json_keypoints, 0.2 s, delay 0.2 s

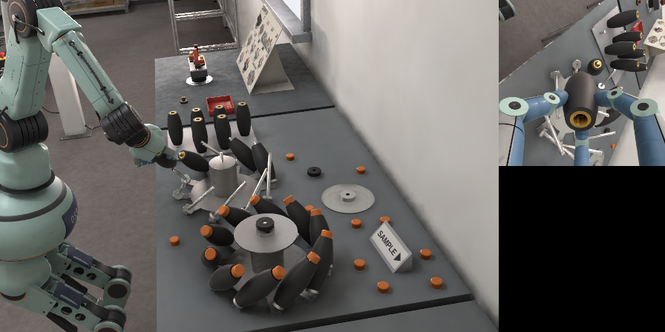R 357 -127 205, 18 69 -70, 81 31 51, 36, tips 0 -27 146, 21 12 145, -23 13 146. Base. Camera 542 -1419 895, 3 86 -51, 99 -8 -7
{"arm": {"points": [335.3, -210.2, 289.3, 334.1, -135.7, 191.2, 379.0, -118.7, 219.3], "thumb": [0.0, -27.0, 145.6], "index": [21.0, 12.5, 145.4], "middle": [-22.5, 13.1, 145.5]}, "base": [0.0, 0.0, 0.000]}

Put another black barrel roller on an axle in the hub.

{"arm": {"points": [336.0, -218.1, 279.8, 340.1, -141.8, 185.0, 373.3, -129.1, 205.6], "thumb": [0.0, -8.6, 137.7], "index": [1.2, 0.3, 134.4], "middle": [-1.5, -1.9, 133.5]}}
